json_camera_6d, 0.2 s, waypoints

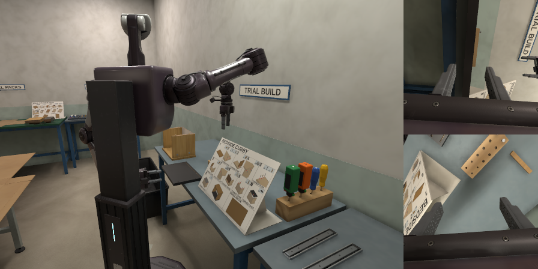R 139 -52 1194, 0 97 24, 36 -23 90, 90. L -256 249 1244, 92 -9 39, 1 -97 -24, 46. Base. Camera 556, 0 -97 -24
{"right": {"position": [0.139, -0.052, 1.194], "rotation": [-0.931, -0.087, 0.354, 0.365, -0.225, 0.904], "gripper": 0.090}, "left": {"position": [-0.256, 0.249, 1.244], "rotation": [-0.403, -0.222, 0.888, 0.005, -0.971, -0.240], "gripper": 0.046}, "base": [0.000, 0.000, 0.000]}

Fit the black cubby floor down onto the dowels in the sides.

{"right": {"position": [0.139, -0.052, 1.194], "rotation": [-0.931, -0.087, 0.354, 0.364, -0.226, 0.903], "gripper": 0.090}, "left": {"position": [-0.257, 0.254, 1.245], "rotation": [-0.411, -0.218, 0.885, -0.002, -0.971, -0.240], "gripper": 0.046}, "base": [0.000, 0.000, 0.000]}
